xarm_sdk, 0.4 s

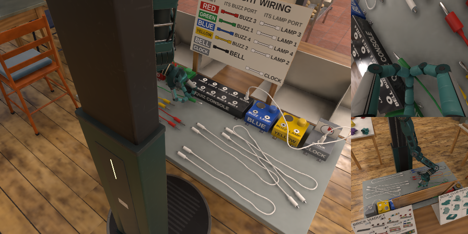R 317 68 29, 16 -49 -86, -26 82 -51, 3, tips 0 -9 133, 9 5 136, -9 5 136. Base. Camera -417 -411 781, 57 43 -70, 60 -80 1
arm.set_servo_cartesian([317.3, 68.1, 29.5, -149.1, 0.1, -162.0])
arm.set_gripper_position(16)
arm.move_thumb(0.0, -8.6, 132.8)
arm.move_index(8.9, 5.1, 136.0)
arm.move_middle(-8.8, 5.1, 135.9)
base.move(0.0, 0.0, 0.0)

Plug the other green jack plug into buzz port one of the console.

arm.set_servo_cartesian([318.7, 68.6, 29.5, -149.0, 0.0, -162.0])
arm.set_gripper_position(0)
arm.move_thumb(0.0, -3.4, 130.5)
arm.move_index(-4.1, -1.9, 126.1)
arm.move_middle(3.3, -2.0, 126.9)
